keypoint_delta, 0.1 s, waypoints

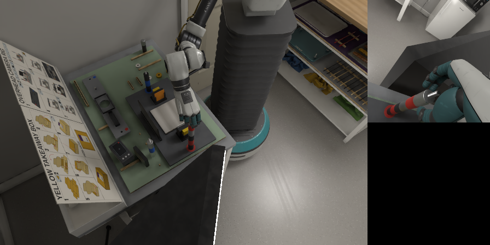R 23 877 560, 1 100 0, 36 0 -93, 34, tips 15 22 124, 24 71 126, 6 71 126, -10 40 66, -21 39 60. Base. Camera 1948, -1 85 53, 100 1 0

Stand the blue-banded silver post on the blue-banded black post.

R500490500503500496499500504t499500500i500500500m500500500r500500500l500500500 B500500500
